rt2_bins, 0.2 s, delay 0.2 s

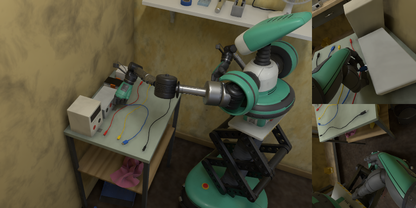R 259 -43 923, -72 64 -24, 55 32 -77, 96, tips 15 -12 123, 21 106 124, 4 106 125, -13 107 122, -28 104 102. L 601 434 833, 24 12 -96, 44 -90 -1, 5, tips 16 -33 105, 18 -60 108, 7 -45 63, -10 -43 56, -22 -41 51. Base. Camera -315 1150 1901, 48 -55 -68, -71 -70 6

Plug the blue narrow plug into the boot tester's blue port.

0 128 128 128 128 128 128 0 128 128 128 128 128 128 128 128 128 128 128 128 128 128 128 124 126 128 128 128 128 228 128 127 128 128 128 128 128 128 131 128 128 128 128 128 130 128 128 128
